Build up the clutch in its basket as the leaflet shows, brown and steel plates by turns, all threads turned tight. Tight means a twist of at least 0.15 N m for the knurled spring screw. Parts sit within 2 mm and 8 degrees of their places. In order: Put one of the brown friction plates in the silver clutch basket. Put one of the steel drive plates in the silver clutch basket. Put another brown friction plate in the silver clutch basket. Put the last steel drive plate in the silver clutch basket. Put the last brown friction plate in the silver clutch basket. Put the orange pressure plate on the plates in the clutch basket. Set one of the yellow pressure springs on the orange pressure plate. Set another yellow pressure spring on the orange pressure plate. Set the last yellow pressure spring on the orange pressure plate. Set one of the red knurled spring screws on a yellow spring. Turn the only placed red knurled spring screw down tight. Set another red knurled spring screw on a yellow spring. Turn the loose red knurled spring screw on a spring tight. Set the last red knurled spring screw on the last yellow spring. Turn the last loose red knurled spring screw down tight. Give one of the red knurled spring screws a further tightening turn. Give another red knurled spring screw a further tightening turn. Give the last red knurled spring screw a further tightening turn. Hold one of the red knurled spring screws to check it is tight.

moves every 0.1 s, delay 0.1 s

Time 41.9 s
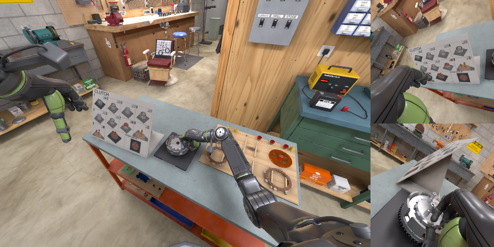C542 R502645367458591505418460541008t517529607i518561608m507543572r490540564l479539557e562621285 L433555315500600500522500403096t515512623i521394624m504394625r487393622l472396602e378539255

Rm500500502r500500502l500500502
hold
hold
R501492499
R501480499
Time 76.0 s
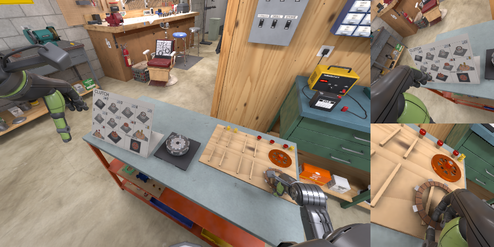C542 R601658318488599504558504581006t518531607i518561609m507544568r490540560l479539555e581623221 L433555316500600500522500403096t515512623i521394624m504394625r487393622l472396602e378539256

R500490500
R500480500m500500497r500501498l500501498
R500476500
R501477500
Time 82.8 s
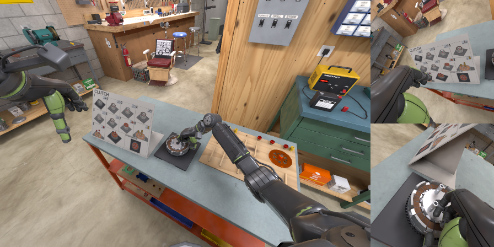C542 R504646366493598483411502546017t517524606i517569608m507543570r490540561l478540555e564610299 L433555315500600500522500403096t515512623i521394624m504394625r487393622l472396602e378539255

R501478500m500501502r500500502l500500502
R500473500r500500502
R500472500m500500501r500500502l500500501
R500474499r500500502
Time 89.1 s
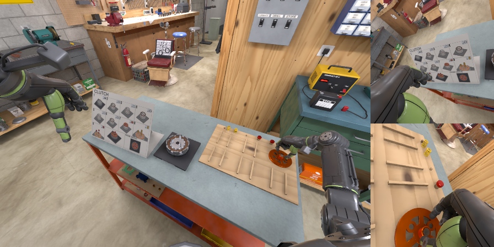C542 R626646358500600500461500592020t515522625i515571625m506543574r490540566l479539560e605608271 L432555315500600500522500403096t515512623i521394624m504394625r487393622l472396602e377539255

R503504497
R506510495
R505512495
R501510497
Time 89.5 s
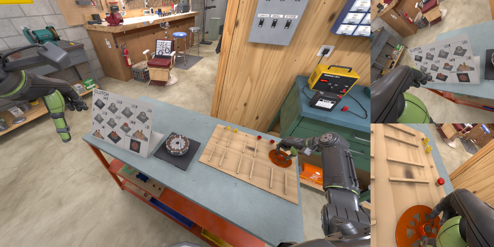C542 R627648358500600500461500592020t515522625i515571625m506543574r490540566l479539560e605608270 L433555315500600500522500403096t515512623i521394624m504394625r487393622l472396602e377539255

R499505499
hold
hold
hold
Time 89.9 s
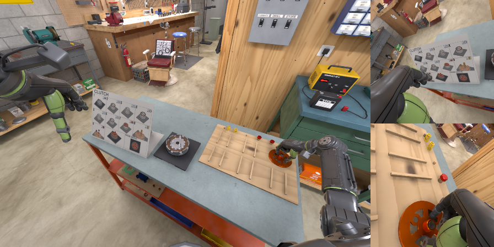C542 R628651357500600500461500592020t515522625i515571625m506543574r490540566l479539560e605609270 L433555315500600500522500403096t515512623i521394624m504394625r487393622l472396602e377539255

Rt501507500i500496500
hold
Rt500506500i499496500
Rt500505500i500495500
Rt500505500i500495500
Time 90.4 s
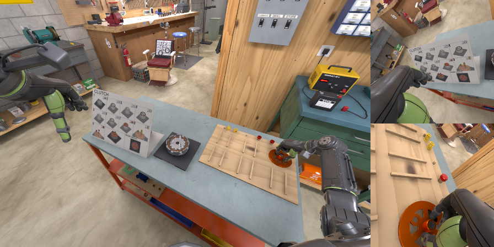C542 R628651357500600500461500592012t515529625i515568625m506543574r490540566l479539560e605609270 L432555315500600500522500403096t515512623i521394624m504394625r487393622l472396602e377539255

Rt500505500i500499500
Rt500501500i500499500
Rt500505498i501494498m500500499r500500499l500500499
Rt500510497i501488497m500500497r500500497l501500497
Rt501513496i502486496
Rm500500497r500500497l501501497
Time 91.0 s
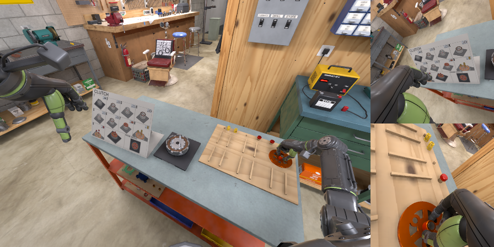C542 R628651357500600500461500592006t515532625i515564625m506544573r490540564l479539558e605609270 L432555315500600500522500403096t515512623i521394624m504394625r487393622l472396602e377539255

Rt501513496m500500497r500500497l501500497
R500493499m500500497r500500497
R500483499m500500497r500500497l500500498
R500474499
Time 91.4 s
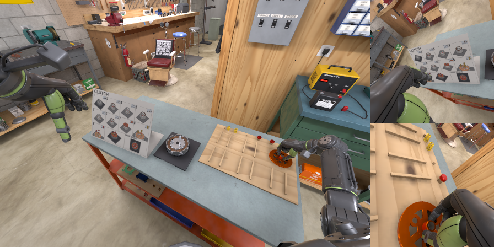C542 R628650357500600500461500592006t515533624i516564625m506544569r490540561l479539555e605609270 L432555315500600500522500403096t515512623i521394624m504394625r487393622l472396602e377539255

R499469499501501500500m500500497r500501497l500500498
R498464500501502500500
R496458501500502500500m500500497l500501498
R484461502500503500500
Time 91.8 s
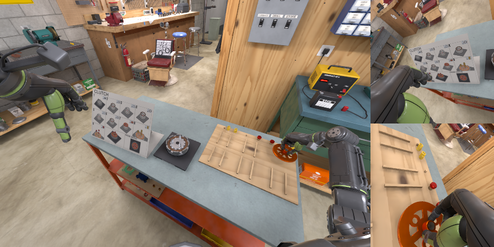C542 R628637357500600500463500593006t515533624i516564625m506544566r490540558l479539553e607606270 L432555315500600500522500403096t515512623i521394624m504394625r487393622l472396602e377539255

R466473503500504500500m500501497r499501499
R451486504500504500500
R445494506500504500500r500501499l500501499
R443497506501504501500
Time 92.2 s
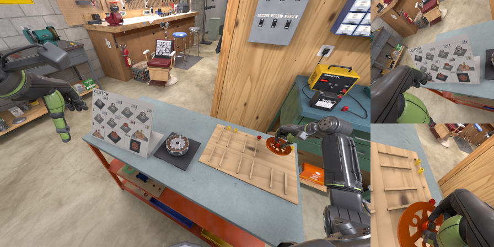C542 R612627359501600500468500595007t515533624i516564625m506545563r490541557l478541552e606608270 L432555315500600500522500403096t515512623i521394624m504394625r487393622l472396602e377539255

R443497506501504501500e477516506
R443497505500503500500t502513496r500501499
R443498505500503500500
R443498505500503501500
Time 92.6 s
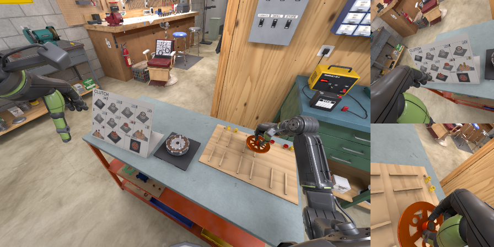C542 R588627361501600500473500596007t515533624i516564625m506545563r490542556l478541551e597614272 L433555315500600500522500403096t515512623i521394624m504394625r487393622l472396602e377539255

R443498505500504501500
R443497506501504501500
R443498506501503501500
R443498505500503500500
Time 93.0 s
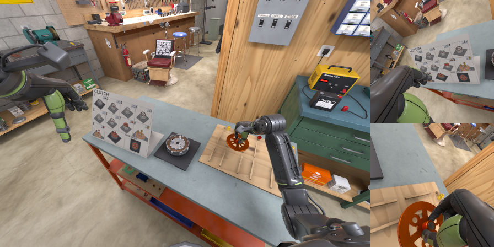C542 R564627364500600500479500598007t516533624i516564625m506545563r490542556l478541551e587618276 L433555315500600500522500403096t515512623i521394624m504394625r487393622l472396602e378539255

R443498505500503500500
R444498505500504500500
R444499505500504500500e460502514
R443498505500503501500e461499514
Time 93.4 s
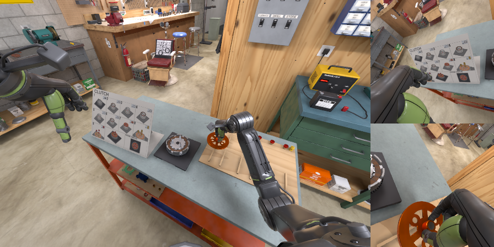C542 R540627366500600500484500599007t516533624i516564625m506545563r490542556l478541551e573620283 L433555315500600500522500403096t515512623i521394624m504394625r487393622l472396602e378539255

R443498504500503501500e471494517
R444497505501503500500e479489520
R444498505501503500500e483484524
R445498505500503501500e484480526
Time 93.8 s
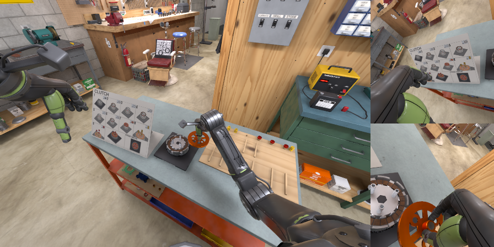C542 R515627369500600500489500599007t516533624i516564625m506545563r490542556l478541551e560618290 L433555315500600500522500403096t515512623i521394624m504394625r487393622l472396602e378539255

R448498504500503501500e484478527
R457498503500503501500e486480523
R471501502e491485516
R486501501e496491509
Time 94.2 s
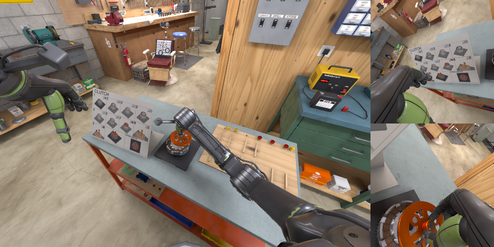C542 R495627371500600500494500600007t516533624i516564625m506545563r490542556l478541551e553609301 L433555315500600500522500403096t515512623i521394624m504394625r487393622l472396602e378539255

R496500499e499496503
Re500499501
hold
hold
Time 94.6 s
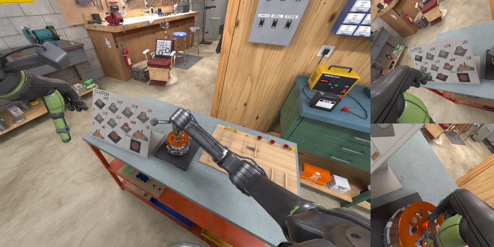C542 R493628371500600500494500600007t516533624i516564625m506545563r490542556l478541551e552607303 L433555315500600500522500403096t515512623i521394624m504394625r487393622l472396602e378539255

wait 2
R503499500
hold
R503499499500501500500
hold
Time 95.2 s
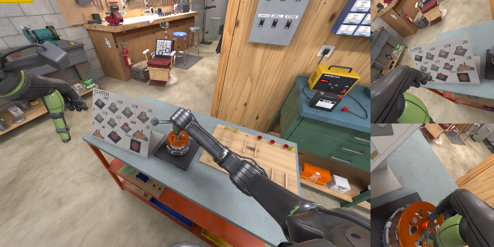C542 R493628371500600500494500600007t516533624i516564625m506545563r490542556l478541551e553607303 L433555315500600500522500403096t515512623i521394624m504394625r487393622l472396602e378539255

R501498499
R500499499
R498503500501500499500
R497507501501500497500
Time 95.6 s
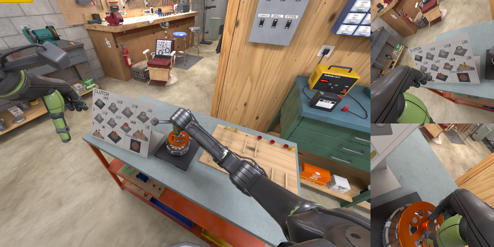C542 R493628371500600499495501600007t516533624i516564625m506545563r490542556l478541551e552607303 L433555315500600500522500403096t515512623i521394624m504394625r487393622l472396602e378539255

R498508500
R500507500
R501507499
R501508499
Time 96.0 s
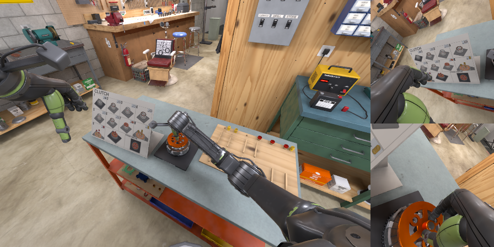C542 R492632372503600500495500600007t516533624i516564625m506545563r490542556l478541551e551608302 L433555315500600500522500403096t515512623i521394624m504394625r487393622l472396602e378539255

R501510499
R501510499
R501510499
R501509499
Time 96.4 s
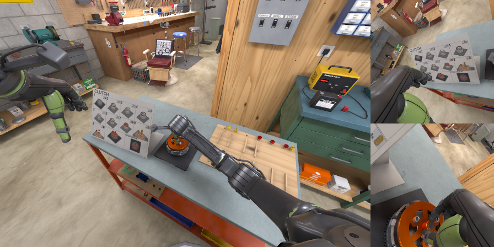C542 R492637372502600500495500600007t516533624i516564625m506545563r490542556l478541551e551609301 L433555315500600500522500403096t515512623i521394624m504394625r487393622l472396602e378539255

R501505499
R501501499
hold
hold
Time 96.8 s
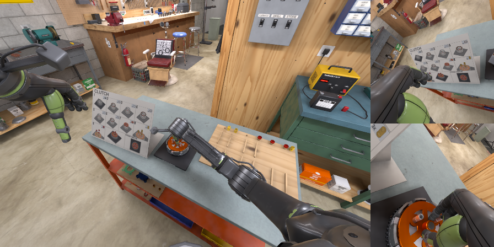C542 R492640372502600500495500600007t516533624i516564625m506545563r490542556l478541551e551610300 L433555315500600500522500403096t515512623i521394624m504394625r487393622l472396602e378539255

Rt500510497i501491497
Rt500503499i500497499
Rt500499500i500501500
Rt500497500i500503500
Rt500496500i500504500
hold
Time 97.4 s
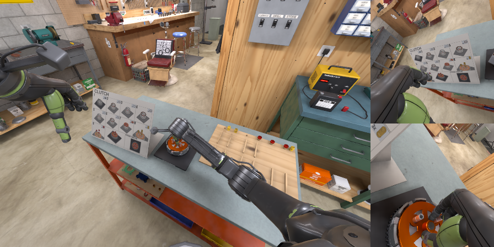C542 R492640372502600500495500600010t516531625i515567625m506545563r490542556l478541551e551610300 L433555315500600500522500403096t515512623i521394624m504394625r487393622l472396602e378539255

Rt500496500i500499500m500499503r500499502l500499501
Ri500499500m500499506r500497503l501497503
R502498499r500498506l501498505
R501491499
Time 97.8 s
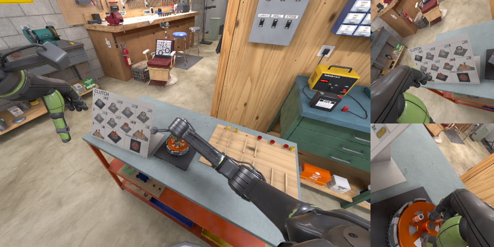C542 R492639372502600500495500600014t515527624i515567625m506544567r490540558l478539553e551610300 L433555315500600500522500403096t515512623i521394624m504394625r487393622l472396602e378539255

R501483499m500498504r500500503l500500502
R501477500m500499504r500500502l500501503
R501478500r500500502
R501485499r500500502
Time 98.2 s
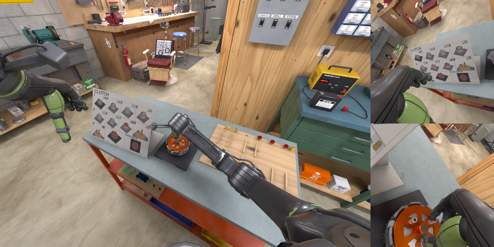C542 R492632372502600501495500600014t515526624i515568625m506542571r490540563l478539557e551608302 L433555315500600500522500403096t515512623i521394624m504394625r487393622l472396602e378539255

Rm500501502r500500502l500500502
Rr500500502
hold
Rm500501501l501499500
hold
Rt500498500i500502500m500500501
Rt499491501i500511502m499501510
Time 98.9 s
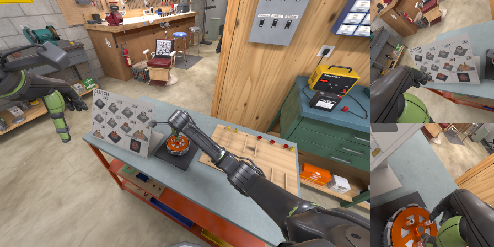C542 R492630371502600500495500600014t515526624i515568625m507543574r490540566l479539559e551607303 L433555315500600500522500403096t515512623i521394624m504394625r487393622l472396602e378539255

Rt499477502i502521502m498509532
Rt500469500i505529500m498542548
Rt501471497i507526497m499554540
Ri506517497m502547519
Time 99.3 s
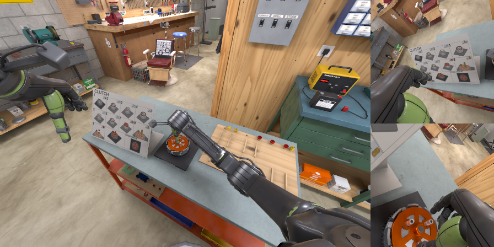C542 R492630371502600500495500600050t515506627i517588627m505553607r490540566l479539559e551607303 L433555315500600500522500403096t515512623i521394624m504394625r487393622l472396602e378539255

Ri504508498m502527502
Rm501514499
hold
hold
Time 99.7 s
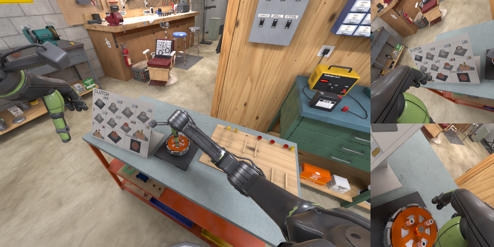C542 R492630371502600500495500600096t516489623i523605624m506603625r490540566l479539559e551607303 L433555315500600500522500403096t515512623i521394624m504394625r487393622l472396602e378539255

hold
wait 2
R513500506500501500500t499510501i500492501m500494500
R526502512500502500500t499518501i500485501m500488500
R539504518500503501500i500486500m500488500e523497502
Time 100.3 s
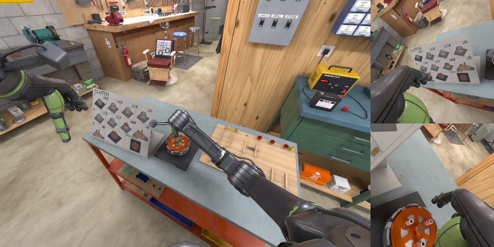C542 R494630372503600500496500600096t515490623i524604625m506605625r490540566l479539559e552607303 L433555315500600500522500403096t515512623i521394624m504394625r487393622l472396602e378539255

R546505522500504501500t500514500i500489500m500488500e526496502
R550504524500505500500t500514500i500488500m500488500e526495502
R549505523500505500500t500515500i500487500m500488500
R549504523501504500500t500513500i500488500m500488500
